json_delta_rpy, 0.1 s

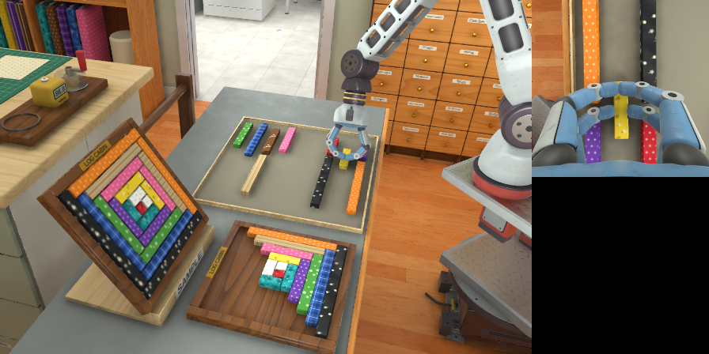R 684 -236 24, 30 30 -90, 71 -70 0, 0, tips 18 -8 131, 18 4 131, -18 16 131, -18 -15 131. Base. Camera 1444 629 758, -42 -70 -58, -87 50 2

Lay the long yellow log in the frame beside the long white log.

{"arm": {"position": {"x": 0.5, "y": 0.5, "z": 5.2}}}
